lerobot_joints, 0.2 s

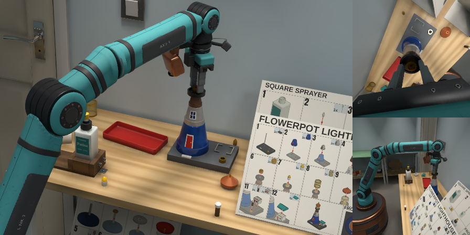R joints 8 25 59 0 96 -158, 889 -118 257, 0 0 -100, -50 -86 0, 37. Camera -545 -969 1069, 73 47 -49, 56 -82 5
{"j1.pos": 8.1, "j2.pos": 24.9, "j3.pos": 58.7, "j4.pos": 0.2, "j5.pos": 95.9, "j6.pos": -157.8, "grip.pos": 33}

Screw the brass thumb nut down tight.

{"j1.pos": 8.1, "j2.pos": 25.0, "j3.pos": 58.5, "j4.pos": 0.2, "j5.pos": 96.1, "j6.pos": -163.6, "grip.pos": 33}
